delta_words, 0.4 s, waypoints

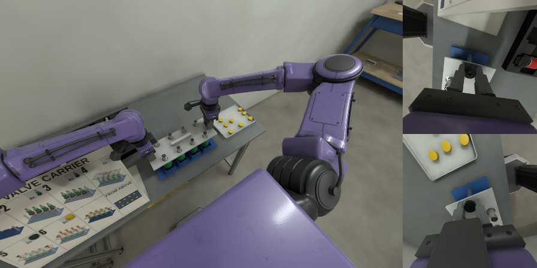R 32 537 419, 0 100 0, 35 0 -94, 28. L -212 537 256, 0 100 0, -62 0 79, 26. Base. Head -33 56. Camera 667, 0 83 56, 100 0 0

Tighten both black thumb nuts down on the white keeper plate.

R right 1 ccw 1 open 14 L left 2 down 1 near 2 ccw 1 open 15
